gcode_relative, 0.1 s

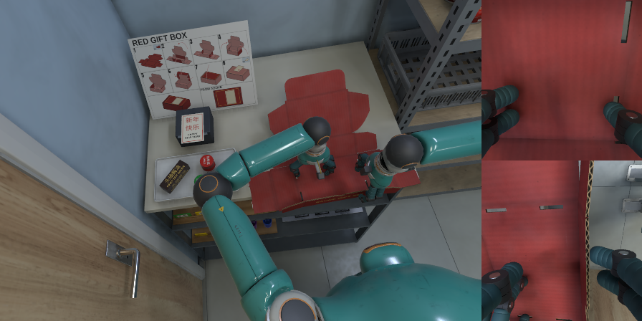R 388 -25 83, 15 12 -98, -99 -3 -16, 61, tips 0 -43 145, 12 32 147, -12 39 147. L 472 97 18, 0 -3 -100, -2 100 -3, 73, tips 0 45 145, 12 -45 146, -12 -45 146. Base. Camera 42 249 929, 48 7 -87, -8 -99 -12

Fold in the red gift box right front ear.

T1 G91 G1 X-3.4 Y-13.4 Z8.2 A0.0 B0.0 C0.0 S65.2
T1 M100 (index) 0.0 2.7 -0.5
T2 G91 G1 X0.0 Y0.0 Z0.0 A0.0 B0.0 C0.0 S78.2
T2 M100 (index) 0.0 1.3 0.0
T2 M100 (middle) 0.0 1.1 -0.4
